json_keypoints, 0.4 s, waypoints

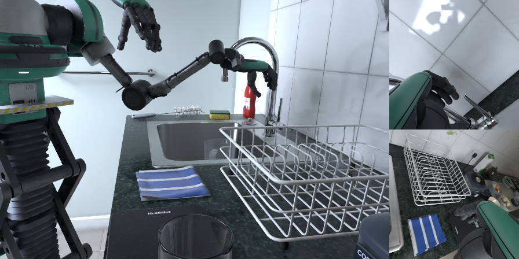R 422 83 483, 0 0 -100, 100 0 0, 96, tips 15 -12 123, 21 106 124, 4 106 125, -13 107 122, -28 104 102. L 578 530 354, 19 47 -86, -65 -60 -47, 37, tips 14 -21 124, 21 -72 125, 3 -73 125, -13 -73 122, -27 -75 109. Camera 928 -426 468, -54 80 -25, 83 56 3
{"right": {"points": [422.5, 82.8, 603.0, 364.5, 82.8, 483.0, 480.5, 82.9, 483.0], "thumb": [14.9, -12.0, 123.1], "index": [21.1, 105.6, 124.2], "middle": [3.9, 106.3, 125.3], "ring": [-12.6, 106.7, 121.6], "little": [-28.2, 104.3, 102.2]}, "left": {"points": [554.8, 474.0, 457.6, 559.4, 512.9, 340.7, 596.4, 547.1, 367.4], "thumb": [14.5, -20.6, 123.8], "index": [21.2, -72.5, 125.2], "middle": [3.5, -72.7, 125.2], "ring": [-12.5, -72.7, 121.8], "little": [-27.3, -75.1, 109.4]}}

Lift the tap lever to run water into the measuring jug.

{"right": {"points": [422.8, 83.0, 602.9, 364.7, 83.0, 482.9, 480.7, 83.0, 482.9]}, "left": {"points": [597.2, 505.6, 439.9, 602.0, 544.7, 323.1, 638.7, 578.5, 349.6], "thumb": [14.6, -20.6, 123.9], "index": [21.1, -72.1, 125.2], "ring": [-12.5, -72.6, 121.8], "little": [-27.5, -74.6, 109.3]}}
